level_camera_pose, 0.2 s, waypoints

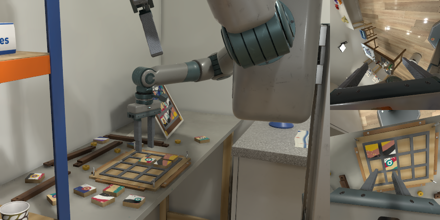R -72 475 1426, 0 100 0, -67 0 -74, 52. L -31 20 775, 23 64 -74, 20 71 67, 128. Base. Camera 539, 0 23 97, 100 -1 0
R482619606500600500433500426052 L492505444523564426520571567128 B500500500

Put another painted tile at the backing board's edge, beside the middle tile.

R474617636500600500401501517064 L492505444522564426520571568128 B500499500
